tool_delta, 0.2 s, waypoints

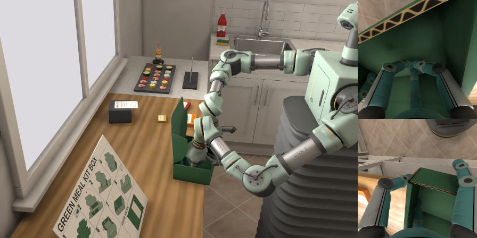R 185 853 1307, 14 95 28, -56 31 -77, 97, tips 0 -18 147, 70 42 147, -59 37 149. L 87 871 1170, -15 96 23, -11 21 -97, 6, tips 0 -2 143, 4 -12 144, -9 -14 146. Base. Camera 1765, 2 48 88, 100 -5 0

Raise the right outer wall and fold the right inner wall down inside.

R494499492498506485495t500500500i500500500m499482501 L506507518499504500511t500524510i512507505m503506500 B500500500
